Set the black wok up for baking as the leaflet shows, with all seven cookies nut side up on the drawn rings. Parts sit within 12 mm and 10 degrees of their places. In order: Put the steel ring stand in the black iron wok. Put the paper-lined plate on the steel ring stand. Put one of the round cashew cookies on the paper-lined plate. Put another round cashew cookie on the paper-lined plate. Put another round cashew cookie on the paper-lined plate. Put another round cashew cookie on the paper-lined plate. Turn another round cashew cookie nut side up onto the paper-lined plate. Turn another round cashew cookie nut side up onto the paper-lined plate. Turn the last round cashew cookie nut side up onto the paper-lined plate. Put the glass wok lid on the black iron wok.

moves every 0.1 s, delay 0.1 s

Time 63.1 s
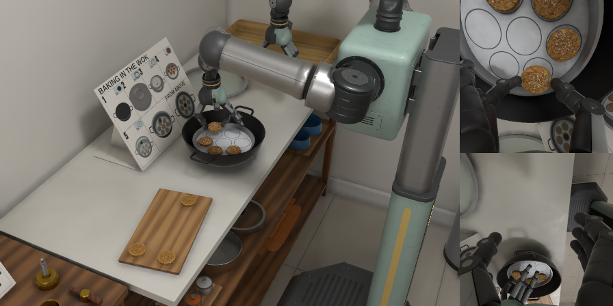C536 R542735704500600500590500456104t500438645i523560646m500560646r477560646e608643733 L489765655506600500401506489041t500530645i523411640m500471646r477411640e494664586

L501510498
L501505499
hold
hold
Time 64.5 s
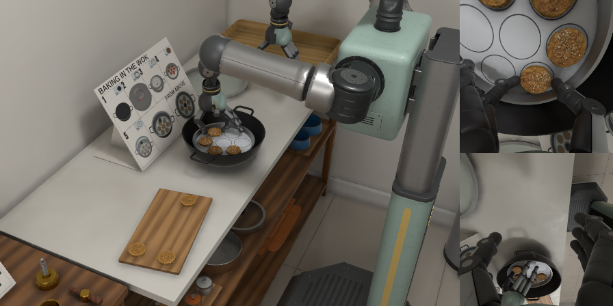C536 R542735704500600500590500456104t500438645i523560646m500560646r477560646e608644733 L489770655505600500401505489044t500530645i523411640m500469647r477410639e494667587

Lt500506500r500503502
Lm500499500r500499500
L500498498r500500501
L500490498
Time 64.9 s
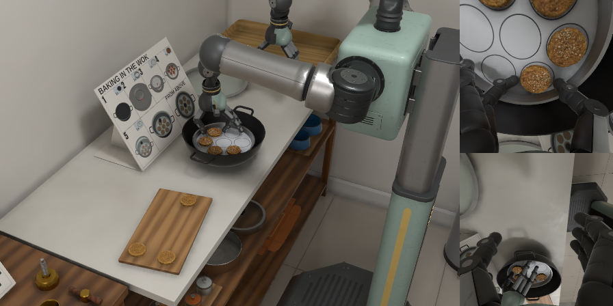C536 R542735704500600500590500456104t500438645i523560646m500560646r477560646e608643733 L489770655505600501401505489050t500535644i523411640m500467647r477411640e494667587

L501479499i500498499r500498499
L501468499t500499501i500492495r500491494
L501461498i500490493r500489492
L500465498t500499500
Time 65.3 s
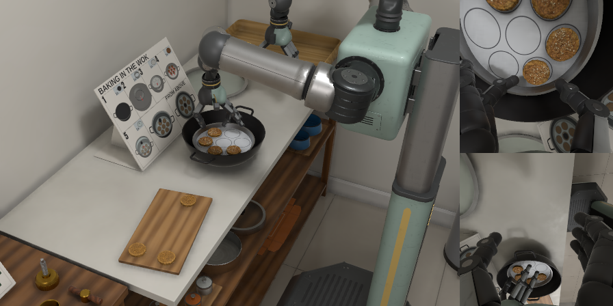C536 R542735704500600500590500456104t500438645i523560646m500560646r477560646e608643733 L489762655505600501401505489052t500536645i523409638m500467647r477409639e494663585

L500476498i500494494r500493494e504484500
L500487499i500495496
Lr500497497
L501499499r500496497
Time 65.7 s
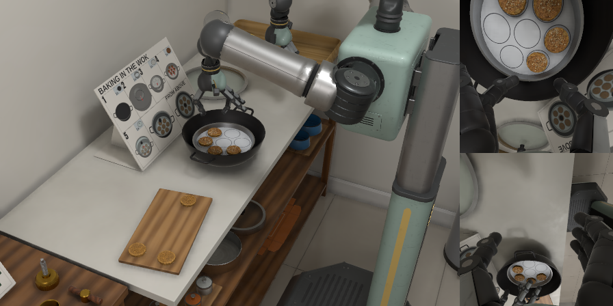C536 R542735704500600500590500456104t500438645i523560646m500560646r477560646e608644733 L489751655505600501401505489051t500535645i523402633m500467647r477401632e495655584

Li500496496
Li500497497
Lt500506502m500494501
Lt500519504i500496497m500481503
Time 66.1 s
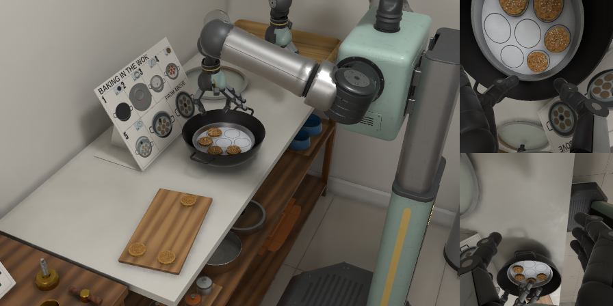C536 R542735704500600500590500456104t500438645i523560646m500560646r477560646e608644733 L489751655505600500401505489051t500535645i523400631m500467647r477398630e495655584

Lt500532502m500468501
Lt500532500i500498498m500466499
Lt500527496m500476497
hold
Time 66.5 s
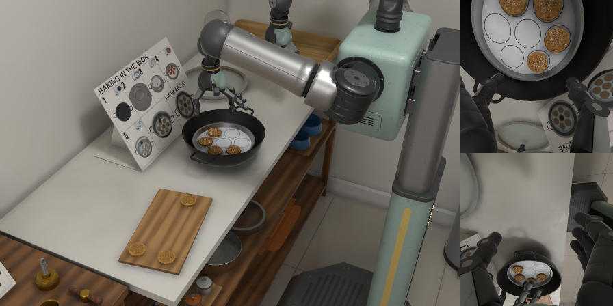C536 R542735704500600500590500456104t500438645i523560646m500560646r477560646e608644733 L489751655505600500401505489105t500561648i523397629m500438649r477397629e495655584

hold
Lt500503499
hold
Rt500498501i500507499m500502501r500507499
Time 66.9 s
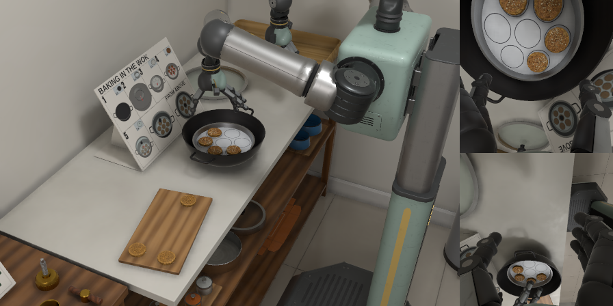C536 R542735704500600500590500456104t500438645i523560646m500560646r477560646e608644733 L489751655505600500401505489126t500575645i523397629m500426647r477397629e495655584

Rt500493501i500521496m500507501r500521496
Rt500490501i500530491m500511500r500530491
Rt500491501i500534485m500511500r500534485
Rt500493500i500524486r500524486
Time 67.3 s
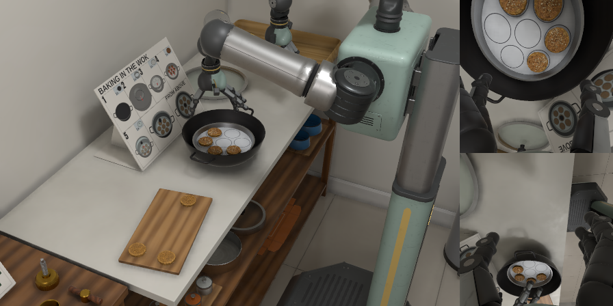C536 R542735704500600500590500456116t500433645i523578643m500567647r477578643e608644733 L489751655505600500401505489126t500576645i523397629m500426647r477397629e495655584

Rt500495499m500503500
Ri500504496r500504496
Ri500503497r500503497
L500499496500501500500t500498500m500501500
